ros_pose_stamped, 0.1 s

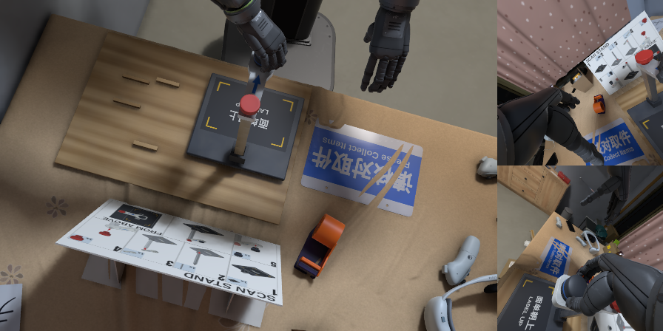R 509 -122 327, 0 1 -100, 50 87 0, 33, tips 13 17 104, 18 64 105, 3 63 105, -11 56 102, -23 58 91. L 543 61 397, 0 0 -100, -100 0 0, 81, tips 13 10 103, 18 -89 104, 3 -90 105, -11 -90 102, -24 -88 86. Base. Camera 1013 -186 1164, -31 6 -95, -8 99 9
right_pose: {position: {x: 0.5086, y: -0.1220, z: 0.3266}, orientation: {x: -0.259, y: -0.966, z: -0.003, w: 0.003}}
right_gripper: {position: 0.0330}
right_thumb: {thumb_x: 0.0135, thumb_y: 0.0175, thumb_z: 0.1043}
right_index: {index_x: 0.0183, index_y: 0.0637, index_z: 0.1051}
right_middle: {middle_x: 0.0034, middle_y: 0.0625, middle_z: 0.1051}
right_ring: {ring_x: -0.0106, ring_y: 0.0563, ring_z: 0.1021}
right_little: {little_x: -0.0229, little_y: 0.0583, little_z: 0.0914}
left_pose: {position: {x: 0.5431, y: 0.0614, z: 0.3972}, orientation: {x: 0.707, y: -0.707, z: -0.001, w: 0.001}}
left_gripper: {position: 0.0806}
left_thumb: {thumb_x: 0.0127, thumb_y: 0.0103, thumb_z: 0.1033}
left_index: {index_x: 0.0177, index_y: -0.0890, index_z: 0.1043}
left_middle: {middle_x: 0.0033, middle_y: -0.0895, middle_z: 0.1052}
left_ring: {ring_x: -0.0105, ring_y: -0.0901, ring_z: 0.1021}
left_little: {little_x: -0.0237, little_y: -0.0879, little_z: 0.0857}
base: {forward: 0.0000, left: 0.0000, turn_left: 0.000}

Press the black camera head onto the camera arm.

right_pose: {position: {x: 0.5086, y: -0.1217, z: 0.3265}, orientation: {x: -0.259, y: -0.966, z: -0.003, w: 0.003}}
right_gripper: {position: 0.0193}
right_thumb: {thumb_x: 0.0135, thumb_y: 0.0235, thumb_z: 0.1033}
right_index: {index_x: 0.0183, index_y: 0.0607, index_z: 0.1051}
right_middle: {middle_x: 0.0034, middle_y: 0.0605, middle_z: 0.1051}
right_ring: {ring_x: -0.0106, ring_y: 0.0568, ring_z: 0.1021}
right_little: {little_x: -0.0229, little_y: 0.0581, little_z: 0.0914}
base: {forward: -0.0001, left: -0.0002, turn_left: 0.000}
